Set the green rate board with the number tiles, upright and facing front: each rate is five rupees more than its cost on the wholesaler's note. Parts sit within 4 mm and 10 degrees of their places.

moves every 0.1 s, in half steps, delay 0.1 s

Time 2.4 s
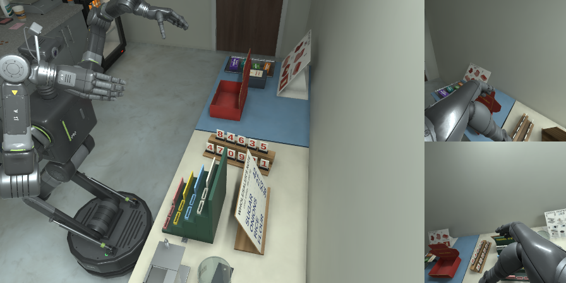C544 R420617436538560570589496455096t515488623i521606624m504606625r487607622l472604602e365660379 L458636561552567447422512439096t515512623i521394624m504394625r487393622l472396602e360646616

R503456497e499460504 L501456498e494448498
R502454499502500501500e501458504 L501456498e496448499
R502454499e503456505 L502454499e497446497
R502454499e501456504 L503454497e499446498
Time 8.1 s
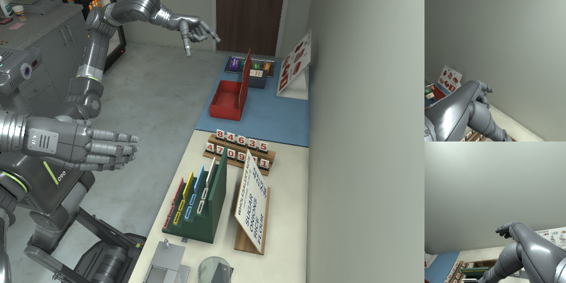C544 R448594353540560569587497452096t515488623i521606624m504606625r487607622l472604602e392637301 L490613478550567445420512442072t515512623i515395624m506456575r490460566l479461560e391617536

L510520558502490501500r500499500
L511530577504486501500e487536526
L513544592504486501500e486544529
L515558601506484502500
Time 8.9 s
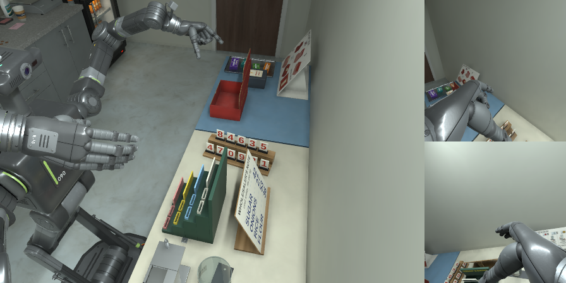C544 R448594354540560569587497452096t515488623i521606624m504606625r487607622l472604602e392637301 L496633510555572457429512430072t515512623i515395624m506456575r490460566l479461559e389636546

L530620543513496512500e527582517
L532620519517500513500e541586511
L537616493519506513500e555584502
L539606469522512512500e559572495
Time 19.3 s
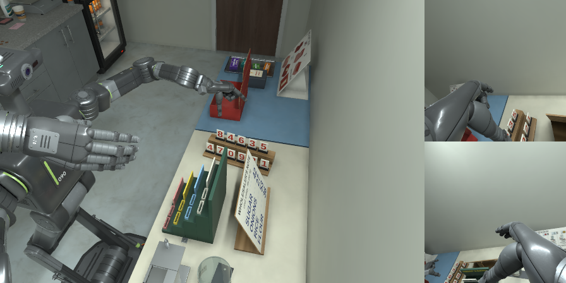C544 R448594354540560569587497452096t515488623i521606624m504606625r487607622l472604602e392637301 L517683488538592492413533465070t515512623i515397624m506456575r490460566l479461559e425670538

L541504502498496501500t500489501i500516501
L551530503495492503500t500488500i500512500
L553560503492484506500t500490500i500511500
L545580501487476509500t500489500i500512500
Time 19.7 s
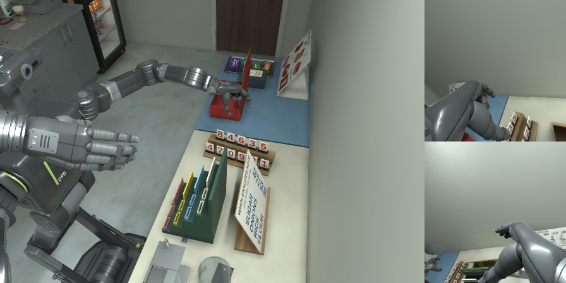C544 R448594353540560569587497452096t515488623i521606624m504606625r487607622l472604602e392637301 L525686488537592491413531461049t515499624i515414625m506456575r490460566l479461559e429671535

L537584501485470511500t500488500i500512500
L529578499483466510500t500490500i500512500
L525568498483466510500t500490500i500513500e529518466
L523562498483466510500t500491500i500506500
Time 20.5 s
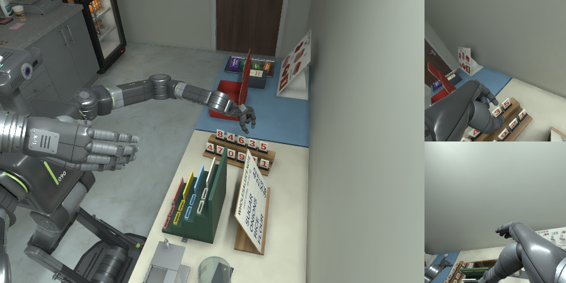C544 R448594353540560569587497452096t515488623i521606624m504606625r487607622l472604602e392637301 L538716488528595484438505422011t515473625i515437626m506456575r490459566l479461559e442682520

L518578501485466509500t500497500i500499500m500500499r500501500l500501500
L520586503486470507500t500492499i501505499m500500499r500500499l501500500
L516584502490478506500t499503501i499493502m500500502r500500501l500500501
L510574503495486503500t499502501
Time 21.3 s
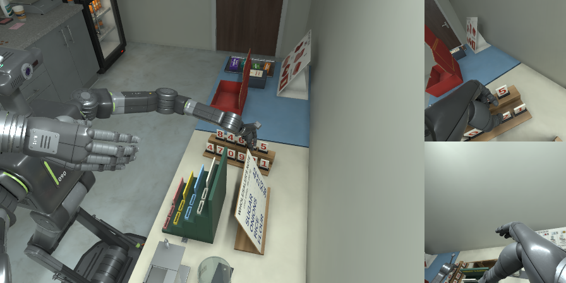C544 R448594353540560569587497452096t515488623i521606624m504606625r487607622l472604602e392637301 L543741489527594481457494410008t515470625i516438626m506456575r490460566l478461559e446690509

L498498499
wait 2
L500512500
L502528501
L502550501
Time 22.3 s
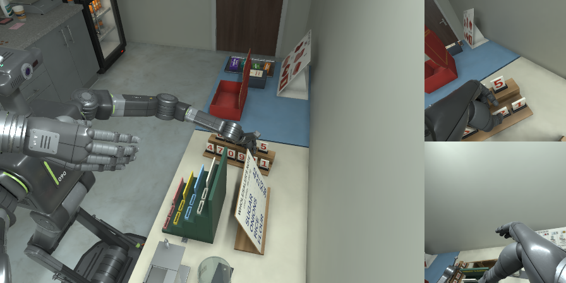C544 R448594353540560569587497452096t515488623i521606624m504606625r487607622l472604602e392637301 L543756489527594480457493410008t515470625i516438626m506456575r490460566l478461559e446696505

L498532499t500496500i500503500
L498516499t500493500i500505500
L498508499i500506500
Lt500494500i500506500
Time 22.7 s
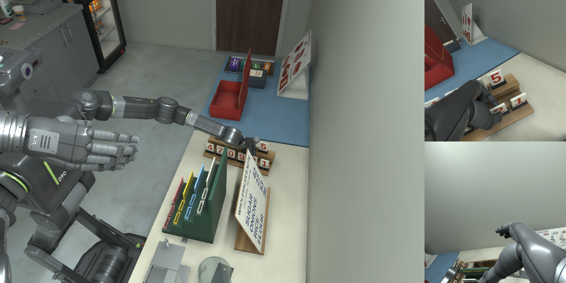C544 R448594353540560569587497452096t515488623i521606624m504606625r487607622l472604602e392637301 L543761489527594480457493410002t515465625i516441626m506456574r490460566l478461559e446698503

Lt500494500i501506500
Lt500494500i501506500
Lt501497498i501504498
Lt501493497i501509497m500500498r500500498l501500498
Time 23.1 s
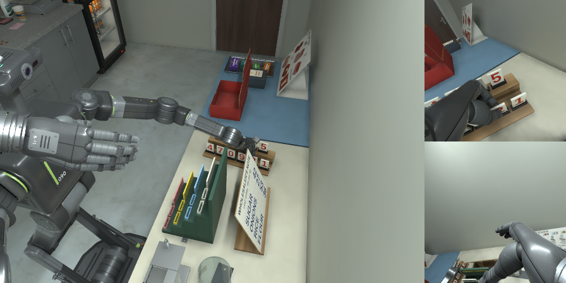C544 R448594353540560569587497452096t515488623i521606624m504606625r487607622l472604602e392637301 L543761489527594480457493410000t515462626i516445627m506456574r490460566l478461559e446698503

Lt501491496i501507497m500500497r500500497
L498498499i501504498m500500497l501500497
L498490499i501503498m500500497r500500497
L498476499t501490497i501503498m500500497r500500497l500500498
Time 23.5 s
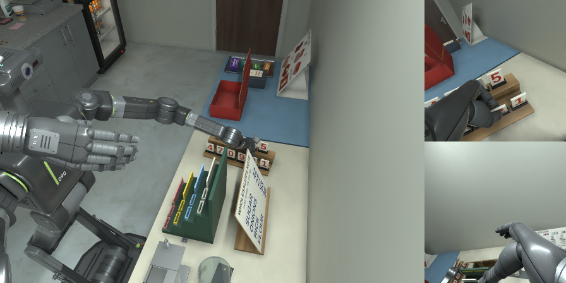C544 R448594353540560569587497452096t515488623i521606624m504606625r487607622l472604602e392637301 L543761489527594480457493410000t515464625i517449626m506456571r490460563l479461557e446698503

L495454497i500503498m500500497r500500497l500500498
L488436489500502500500
L473420483500504500500i500503498m500500497r500499497l500499498e494468540
L455408476499510504500
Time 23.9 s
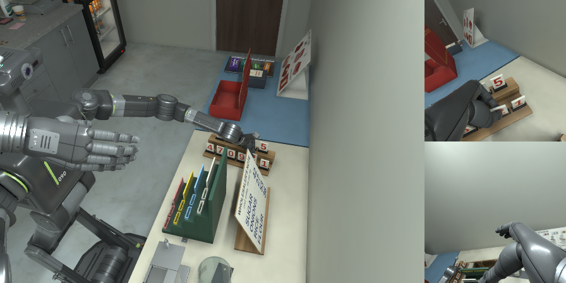C544 R448594353540560569587497452096t515488623i521606624m504606625r487607622l472604602e392637301 L542752488527594480456493410000t514464625i517449625m506456568r491460560l479461554e446696506

L436406477500516506500
L423408478499524510500t502490497m500499498r499499499l500499499
L414416480497530512500
L411424477497536512500
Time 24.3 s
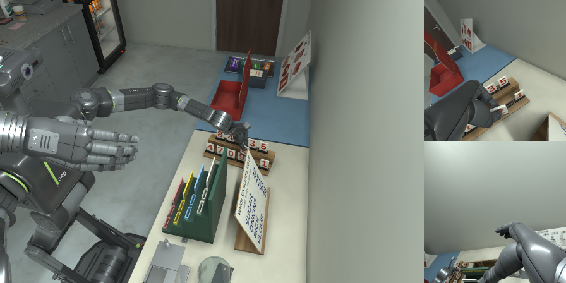C544 R448594353540560569587497452096t515488623i521606624m504606625r487607622l472604602e392637301 L530735483521595477447491416000t515464625i517449625m506455565r490459558l478459553e442690517

L411434475497540512500
L412442473495540513500
L414448472493540513500
L415454468493540511500e467468539
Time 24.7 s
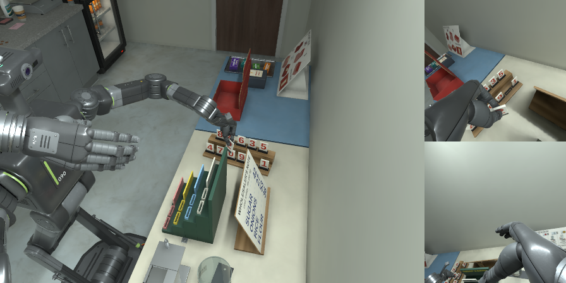C544 R448594353540560569587497452096t515488623i521606624m504606625r487607622l472604602e392637301 L513723478507595471429485432000t515464625i517449625m506455564r490458558l478459553e434684528

L417460460494542509500
L417464454492542506500
L417470445493542504500
L417478437491540502500
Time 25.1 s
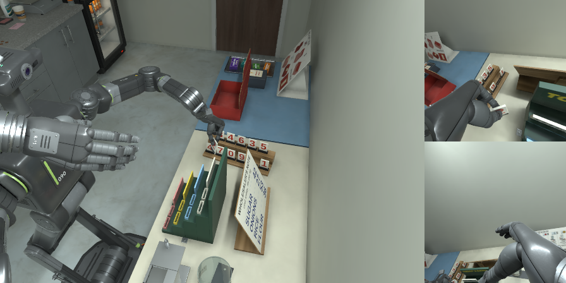C544 R448594353540560569587497452096t515488623i521606624m504606625r487607622l472604602e392637301 L497716471495594467414479454000t515464625i517449625m506455564r490458558l478459553e428679534

L418486425492540498500
L421494415491540496500
L423504408492540492500
L426514404494536490500
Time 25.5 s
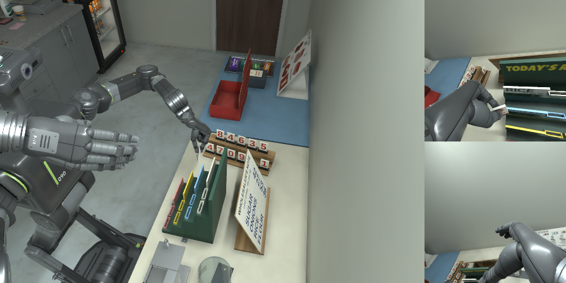C544 R448594353540560569587497452096t515488623i521606624m504606625r487607622l472604602e392637301 L482714456487593465404479479000t515464625i517449625m506455564r490458558l478459553e426678536

L430526401495534486500
L434534402496530484500e530536464
L438544403496526483500e532544457
L441550408498522483500e534552447
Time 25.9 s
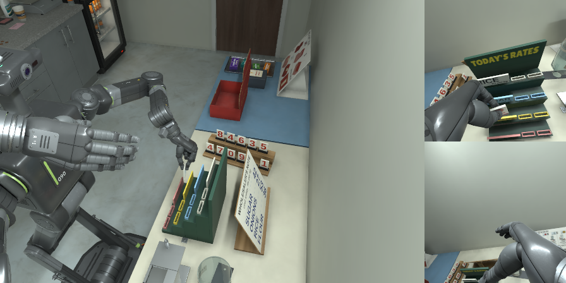C544 R448594353540560569587497452096t515488623i521606624m504606625r487607622l472604602e392637301 L467720435489593465401490503000t515464625i517449625m506455564r490458558l478459553e432686529

L444560413500518484500t503489497i500502499r500499499
L445570418500516484500
L449576427502512486500
L450580437501510490500
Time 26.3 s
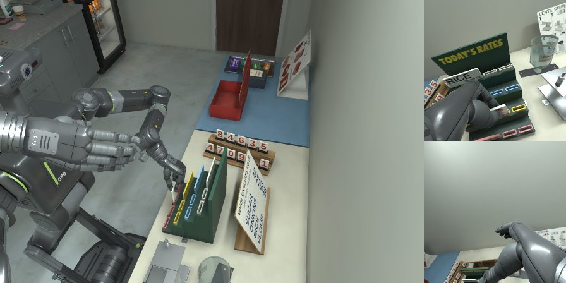C544 R448594353540560569587497452096t515488623i521606624m504606625r487607622l472604602e392637301 L458732420495594466401499513000t515463625i517448626m506455564r490458557l478459552e436696520

L457578452
L465568466499502496500
L474554479e489532479
L480540491e492518492
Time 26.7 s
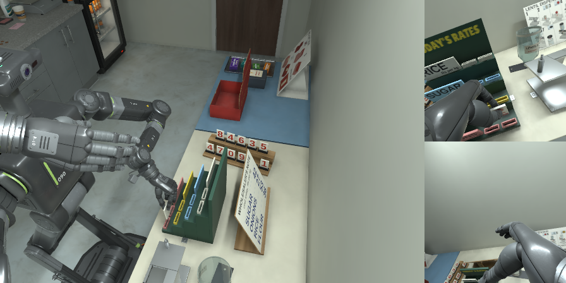C544 R448594353540560569587497452096t515488623i521606624m504606625r487607622l472604602e392637301 L451746411497594467401503517000t515463625i516448626m506455564r490458557l478459552e435709511

L488526499500500500500e494510498
L494512500
hold
hold
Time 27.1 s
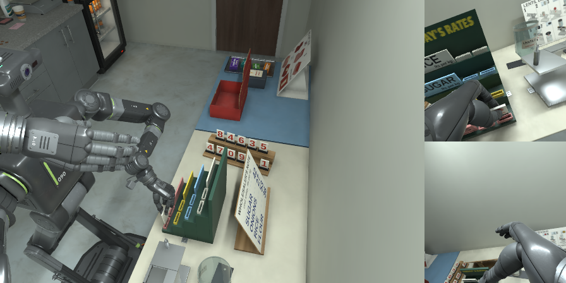C544 R448594353540560569587497452096t515488623i521606624m504606625r487607622l472604602e392637301 L449751410497594467401503517000t515463625i516448626m506455564r490458557l478459552e434712510

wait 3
L499498502
L501500504
hold
L499500502
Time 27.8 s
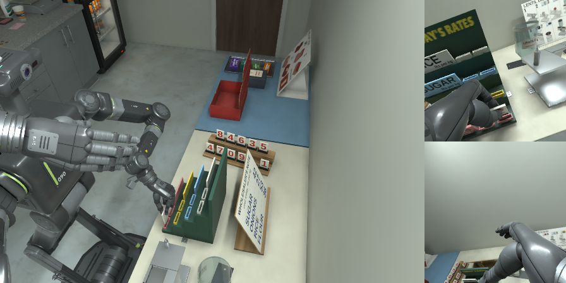C544 R448594353540560569587497452096t515488623i521606624m504606625r487607622l472604602e392637301 L449751411497594467401503517000t515463625i516448626m506455564r490458557l478459552e434712510

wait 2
L498500499499500502500
L499504498500502506500
L499508498500502508500
L501510498
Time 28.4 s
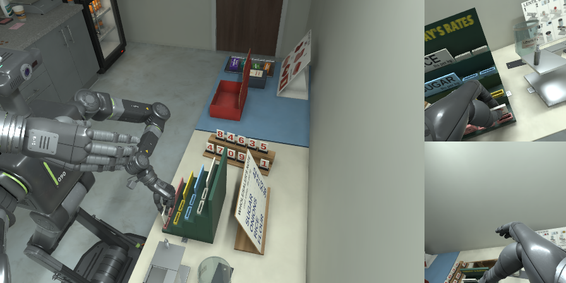C544 R448594353540560569587497452096t515488623i521606624m504606625r487607622l472604602e392637301 L449752410495594467402501517000t515463625i516448626m506455564r490458557l478459552e434711510

L498510499
L498510501
L498510501
L499512502
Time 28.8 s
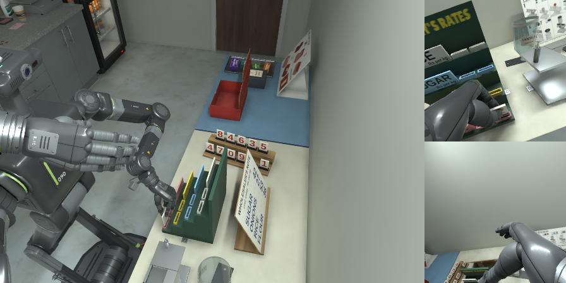C544 R448594353540560569587497452096t515488623i521606624m504606625r487607622l472604602e392637301 L449754410493594467402499518000t515463625i516448626m506455564r490458557l478459552e434712510

L499512502
L498512501
L498510499
L500510500
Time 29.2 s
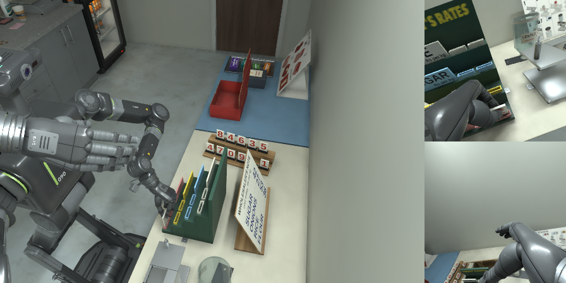C544 R448594353540560569587497452096t515488623i521606624m504606625r487607622l472604602e392637301 L449756410493594467402499518000t515463625i516448626m506455564r490458557l478459552e433713510

L500512500
L499512502
L498508501
L498504501
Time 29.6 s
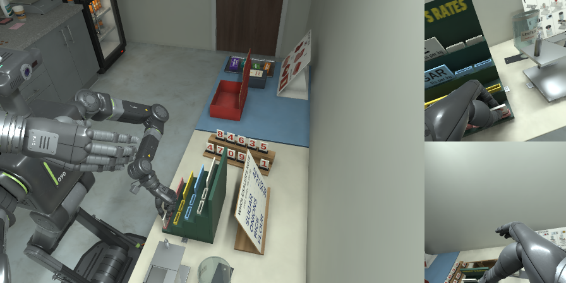C544 R448594353540560569587497452096t515488623i521606624m504606625r487607622l472604602e392637301 L449759410493594467402499518000t515463625i516448626m506455564r490458557l478459552e432714510

L499498502
hold
L500498500
hold
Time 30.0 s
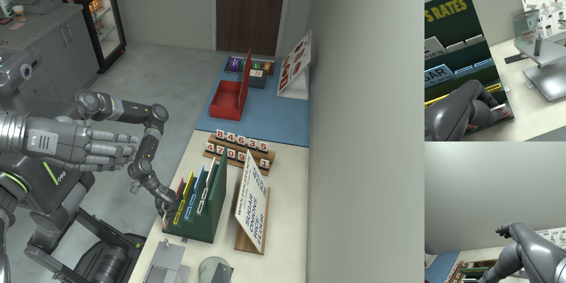C544 R448594353540560569587497452096t515488623i521606624m504606625r487607622l472604602e392637301 L449759410493594467402499518000t515463625i516448626m506455564r490458557l478459552e432714510

hold
hold
Lt501494498i500502499
Lt500499500i500501500
Lt500501500i500499500
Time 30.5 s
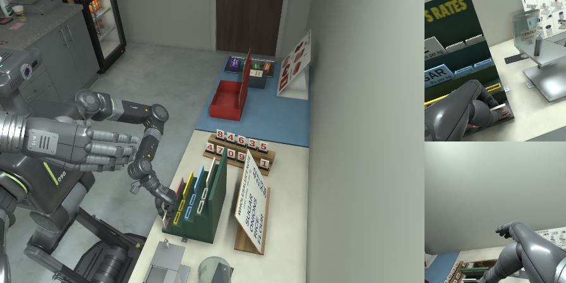C544 R448594353540560569587497452096t515488623i521606624m504606625r487607622l472604602e392637301 L449759410493594467402499518000t515463625i516448626m506455564r490458557l478459552e432714510

Lt500501500i499498501
Lt500501500i499497501
Lt500502500i499496501
Lt500506499i498488501m500501503r500500502l500500502
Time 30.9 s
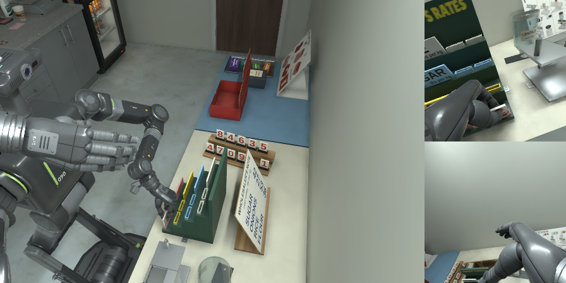C544 R448594353540560569587497452096t515488623i521606624m504606625r487607622l472604602e392637301 L449759410493594467402499518000t515465625i516445627m506455564r490458557l478459552e432714510

L498498501t500506499i498488500m500501505r500501504l501502503
Lt500503500i499491500m500501507l500501503
Lm500500502
Lt500499500i500501498m500500502r500500502l500500502
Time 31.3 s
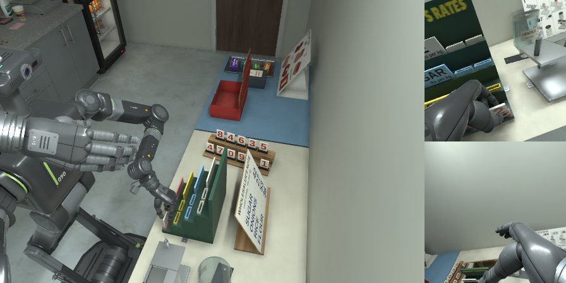C544 R448594353540560569587497452096t515488623i521606624m504606625r487607622l472604602e392637301 L449759410493594467402499518010t515471624i515436627m506456570r490459561l479460555e432714510

Lm500500502
Lr500500502
Lm500500502r500500502l500500502
L500494500m500500502r500500502
L500480500r500500502
L503464505l501500501
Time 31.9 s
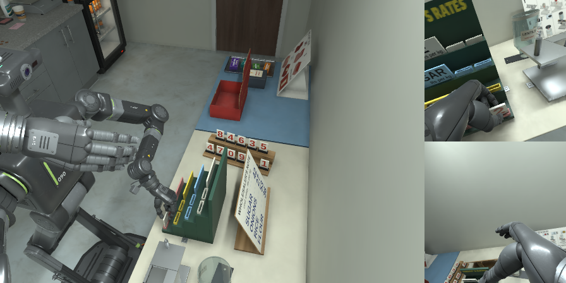C544 R448594353540560569587497452096t515488623i521606624m504606625r487607622l472604602e392637301 L449758410493594467402499518008t515470624i515437625m506456574r490459564l478460559e432714510

L509452513r500501501
L520444526r500501501l501501501
L533432542499496502500
L543424557501490502500e510436548
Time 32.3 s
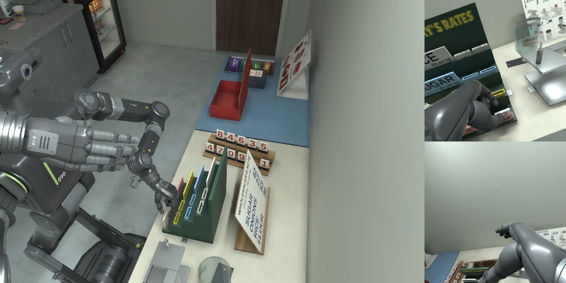C544 R448594353540560569587497452096t515488623i521606624m504606625r487607622l472604602e392637301 L451751412493594467402499517008t515470624i515437625m506456574r490459566l479461559e434710512

L549420566503484505500
L552420571503480505500
L553424574505476505500
L555430576505472505500
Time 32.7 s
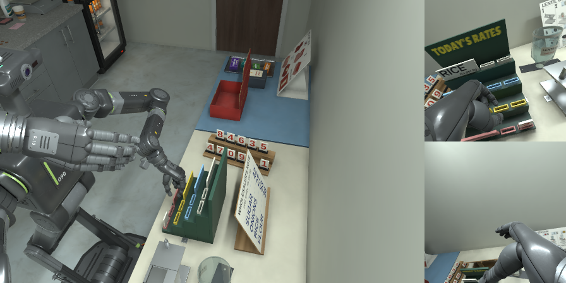C544 R448594353540560569587497452096t515488623i521606624m504606625r487607622l472604602e392637301 L460736424494594467400497508008t515470624i515437625m506456574r490460566l479461560e434698521

L560434578507466506500
L560440578507464504500
L561448576508462502500
L563456576508462500500e496468514
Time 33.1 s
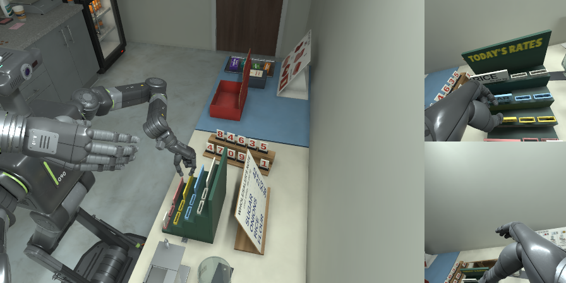C544 R448594353540560569587497452096t515488623i521606624m504606625r487607622l472604602e392637301 L471724439497595470401493487008t515470624i515437625m506456574r490460566l479461560e433689527

L561468574508462500500e500470508
L562476572507460498500
L562486570507460496500
L565492568506460493500
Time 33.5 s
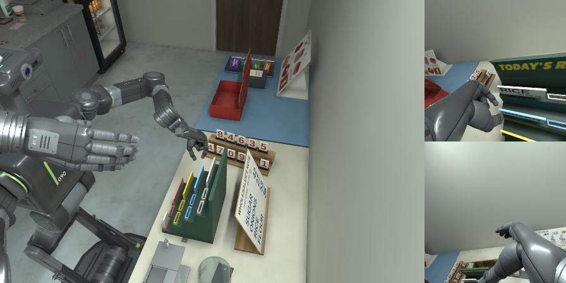C544 R448594353540560569587497452096t515488623i521606624m504606625r487607622l472604602e392637301 L484717454504597475408494462008t515470624i515437625m506456574r490460566l479461560e432683530

L565500567506462491500
L566508565505462489500
L566516565505462489500
L566520565503462488500
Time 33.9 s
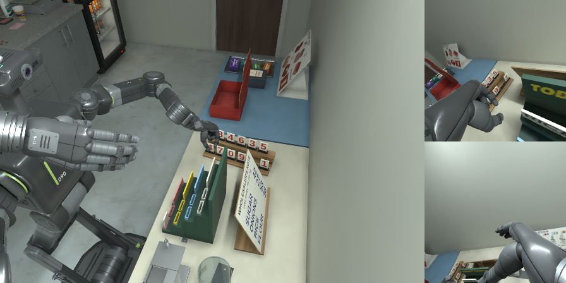C544 R448594353540560569587497452096t515488623i521606624m504606625r487607622l472604602e392637301 L497717467515597481421500439008t515470624i515437625m506456574r490460566l479461560e432683530

L570524566502462486500
L572528564500464484500
L574534567500464484500e510512486
L577536570500466485500
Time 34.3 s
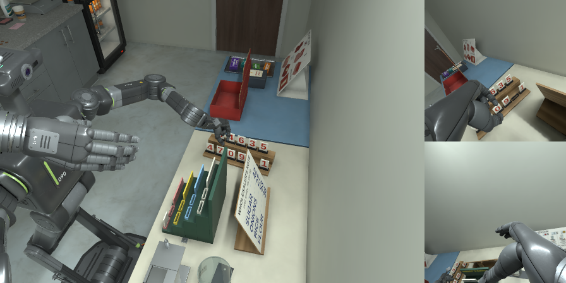C544 R448594353540560569587497452096t515488623i521606624m504606625r487607622l472604602e392637301 L512722480527595487438507422008t515470624i515437625m506456574r490460566l479461560e433686528

L579534570499470487500
L581532571499474487500
L581532569499480489500
L575532563498486491500
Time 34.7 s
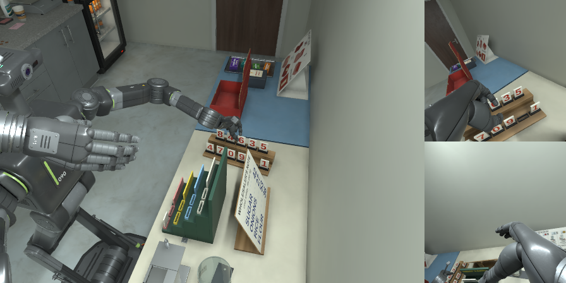C544 R448594353540560569587497452096t515488623i521606624m504606625r487607622l472604602e392637301 L530730496538592494458511410008t515470624i515437625m506456574r490460566l479461560e437689522

L561532551
L546530537
L532526521501500498500
L520518511
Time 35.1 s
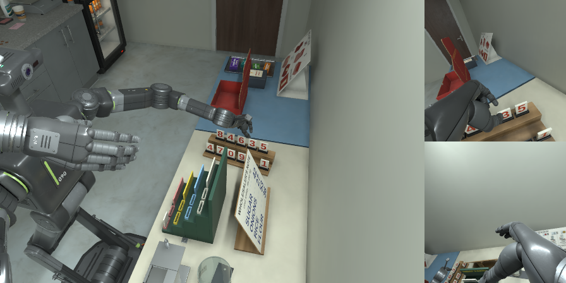C544 R448594353540560569587497452096t515488623i521606624m504606625r487607622l472604602e392637301 L540736505540592495463511408008t515470624i515437625m506456574r490460566l479461560e440691518

L508508502
hold
hold
hold
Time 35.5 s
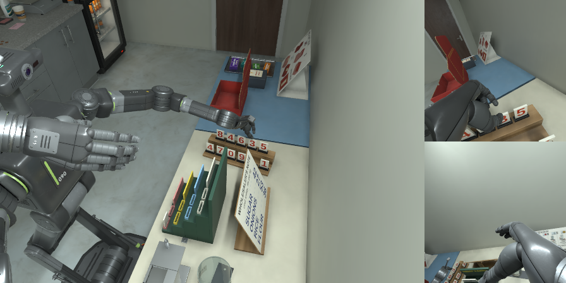C544 R448594353540560569587497452096t515488623i521606624m504606625r487607622l472604602e392637301 L543739507540591495463511408008t515470624i515437625m506456574r490460566l479461560e441692516

hold
hold
hold
L497496497
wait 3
L500510500
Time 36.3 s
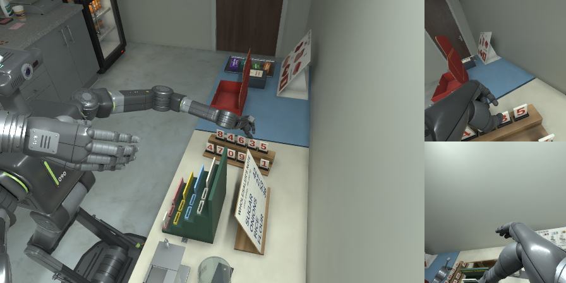C544 R448594353540560569587497452096t515488623i521606624m504606625r487607622l472604602e392637301 L543739506540591495463511408008t515470624i515437625m506456574r490460566l479461560e441692516

L500524500500498500500e504504491
L500538500
L500540500
L498538499
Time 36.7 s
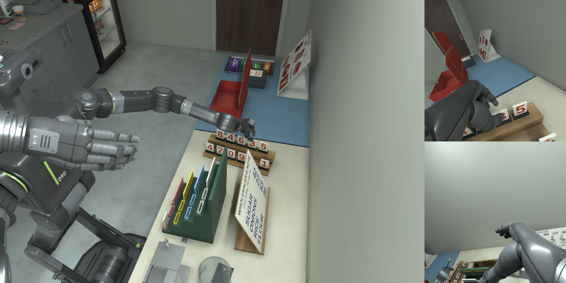C544 R448594353540560569587497452096t515488623i521606624m504606625r487607622l472604602e392637301 L544744506540591495464511407008t515470624i515437625m506456574r490460566l479461560e441693515

L496530499t500497500i500502500
L496516499t500495500i500504500
L498508499t500495500
Lt500495500i500505500
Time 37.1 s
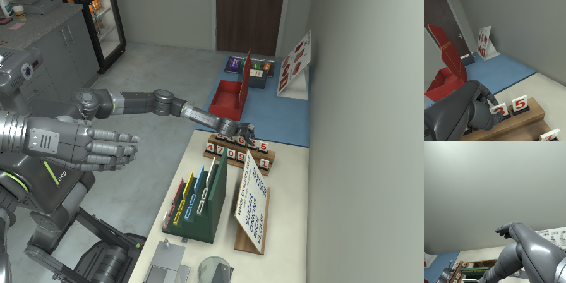C544 R448594353540560569587497452096t515488623i521606624m504606625r487607622l472604602e392637301 L543750507540591495464511407004t515466625i515439625m506456574r490460566l479461560e441696514

Lt500495500i500504500
Lt500495500i501505500
Lt500495500i501505500
Lt500499500i500502500
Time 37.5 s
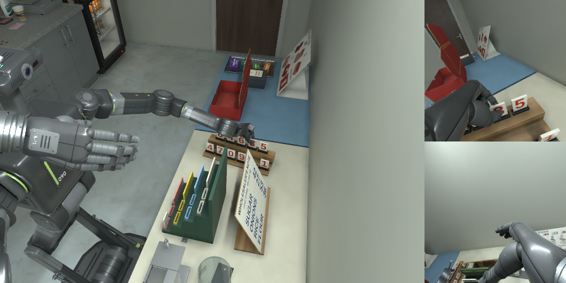C544 R448594353540560569587497452096t515488623i521606624m504606625r487607622l472604602e392637301 L544750506540591495464511407000t515461625i516444626m506456574r490460566l479461560e441696513

Lt501495498i501505498m500500499r500500499l500500499
Lt501492497i501507497m500500497r500500497l500500497
L498490499l501500497
L496476499t500491498i501508498m500500497r500500497
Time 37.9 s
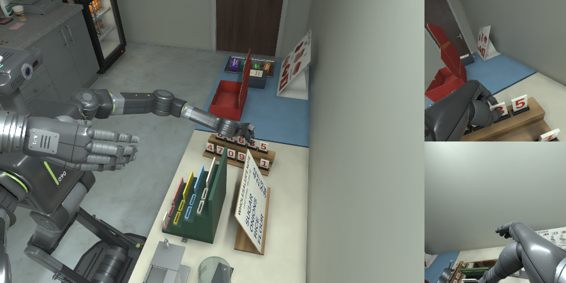C544 R448594353540560569587497452096t515488623i521606624m504606625r487607622l472604602e392637301 L544750507540591495464511407000t515461624i516445625m506456572r490460564l479461558e441696513

L497454497m500500497r500500497l501499497
L498436493m500500497
L495416486502504501500t501492497m500500497r500500497l500500498
L489402479504508501500m500500497l500500498e501462521
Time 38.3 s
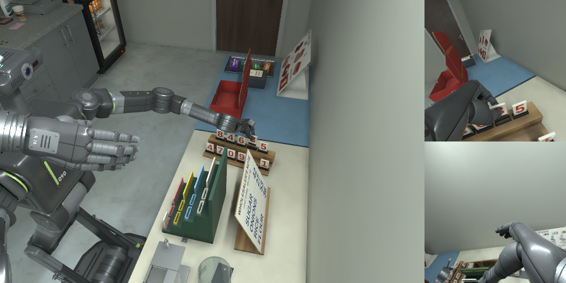C544 R448594354540560569587497452096t515488623i521606624m504606625r487607622l472604602e392637301 L543739505540591495463511408000t515460625i516445626m506456568r490460560l479460555e441693516

L474400464505512503500e498460524
L455414451507516504500m500500497r500499498l500499499
L435430442509522506500
L421444436509528506500
